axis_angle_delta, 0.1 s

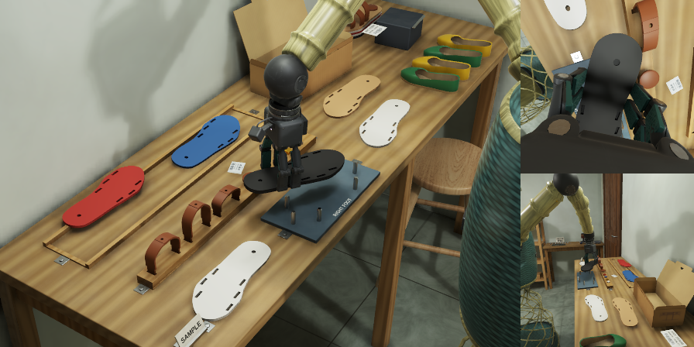R 608 -81 106, 3 1 -100, 76 -65 2, 73. Base. Camera 41 1175 1080, 36 -73 -58, -90 -44 0

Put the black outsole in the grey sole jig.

position: -2.2 -1.8 -0.8; rotation: -0.03 0.06 1.00 14.8; gripper: 6.4
base: 0.0 0.0 0.0
